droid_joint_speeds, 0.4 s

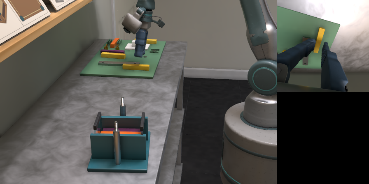R joints 8 15 102 14 60 -28, 543 -17 82, 8 19 -98, -25 95 17, 24. Torso joints 16. Base. Camera -118 1296 574, 41 -81 -41, -90 -44 -2

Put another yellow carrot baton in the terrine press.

[-0.02, 0.09, 0.01, 0.02, -0.09, 0.00, 0.74, 0.000, 0.000, 0.000, 0.000]
